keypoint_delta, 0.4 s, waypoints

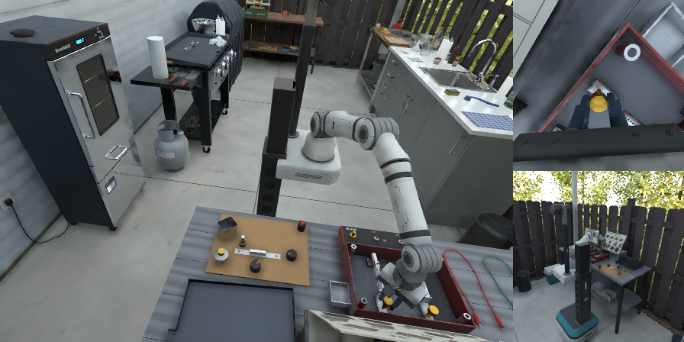R 453 792 386, 0 100 -1, -62 1 79, 25. Base. Camera 1726, 4 63 78, 100 -7 0

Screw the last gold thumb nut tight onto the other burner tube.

R500508500485500520515500480 B500500500
